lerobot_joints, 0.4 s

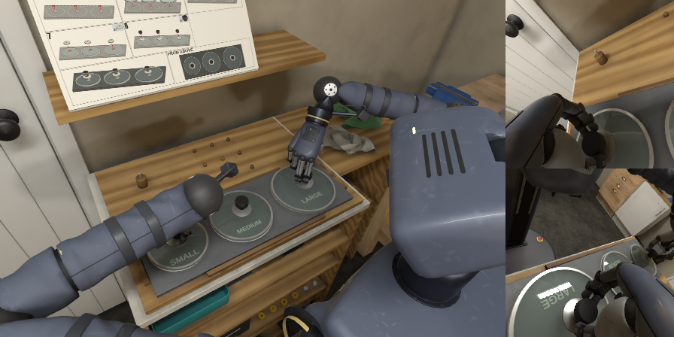R joints 96 54 -88 102 130 -83 -70, 434 -176 85, 0 0 -100, -48 88 0, 30, tips 15 23 124, 24 69 125, 6 66 126, -10 40 66, -21 39 60. L joints 102 52 -90 135 65 -100 102, 444 193 83, 0 0 -100, -93 -38 0, 30, tips 15 -22 124, 24 -67 125, 6 -66 125, -10 -40 66, -21 -39 60. Torso joints 523. Base. Camera 11 306 671, 59 -43 -68, -54 -84 5
{"right_j1.pos": 96.0, "right_j2.pos": 53.8, "right_j3.pos": -88.0, "right_j4.pos": 102.3, "right_j5.pos": 129.9, "right_j6.pos": -83.1, "right_j7.pos": -70.3, "right_grip.pos": 31, "right_thumb_x.pos": 14.7, "right_thumb_y.pos": 23.1, "right_thumb_z.pos": 124.4, "right_index_x.pos": 23.8, "right_index_y.pos": 69.3, "right_index_z.pos": 125.2, "right_middle_x.pos": 6.2, "right_middle_y.pos": 66.0, "right_middle_z.pos": 125.6, "right_ring_x.pos": -9.8, "right_ring_y.pos": 40.4, "right_ring_z.pos": 66.0, "right_little_x.pos": -21.0, "right_little_y.pos": 38.8, "right_little_z.pos": 59.7, "left_j1.pos": 101.8, "left_j2.pos": 52.1, "left_j3.pos": -90.3, "left_j4.pos": 135.2, "left_j5.pos": 65.2, "left_j6.pos": -100.1, "left_j7.pos": 101.8, "left_grip.pos": 31, "left_thumb_x.pos": 15.3, "left_thumb_y.pos": -22.0, "left_thumb_z.pos": 124.2, "left_index_x.pos": 23.6, "left_index_y.pos": -67.5, "left_index_z.pos": 125.2, "left_middle_x.pos": 6.3, "left_middle_y.pos": -65.7, "left_middle_z.pos": 125.5, "left_ring_x.pos": -9.8, "left_ring_y.pos": -40.0, "left_ring_z.pos": 65.9, "left_little_x.pos": -20.9, "left_little_y.pos": -39.4, "left_little_z.pos": 59.6, "t1.pos": 523.0, "forward.pos": 0.0, "left.pos": 0.0, "turn_left.pos": 0.0}

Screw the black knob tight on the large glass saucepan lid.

{"right_j1.pos": 99.2, "right_j2.pos": 64.7, "right_j3.pos": -90.5, "right_j4.pos": 116.8, "right_j5.pos": 115.0, "right_j6.pos": -62.8, "right_j7.pos": -30.3, "right_grip.pos": 12, "right_thumb_x.pos": 16.3, "right_thumb_y.pos": 33.1, "right_thumb_z.pos": 123.5, "right_index_x.pos": 23.3, "right_index_y.pos": 62.4, "right_index_z.pos": 124.7, "right_middle_x.pos": 6.2, "right_middle_y.pos": 63.9, "right_middle_z.pos": 124.5, "right_ring_x.pos": -9.8, "right_ring_y.pos": 40.4, "right_ring_z.pos": 61.3, "right_little_x.pos": -21.0, "right_little_y.pos": 38.8, "right_little_z.pos": 56.7, "left_j1.pos": 99.7, "left_j2.pos": 66.2, "left_j3.pos": -88.6, "left_j4.pos": 134.3, "left_j5.pos": 71.0, "left_j6.pos": -71.8, "left_j7.pos": 54.0, "left_grip.pos": 13, "left_thumb_x.pos": 15.7, "left_thumb_y.pos": -30.0, "left_thumb_z.pos": 123.0, "left_index_x.pos": 22.8, "left_index_y.pos": -63.0, "left_index_z.pos": 124.9, "left_middle_x.pos": 6.2, "left_middle_y.pos": -63.1, "left_middle_z.pos": 124.2, "left_ring_x.pos": -9.8, "left_ring_y.pos": -40.5, "left_ring_z.pos": 61.2, "left_little_x.pos": -21.0, "left_little_y.pos": -39.4, "left_little_z.pos": 56.2, "t1.pos": 523.3, "forward.pos": 0.0, "left.pos": 0.0, "turn_left.pos": 0.0}
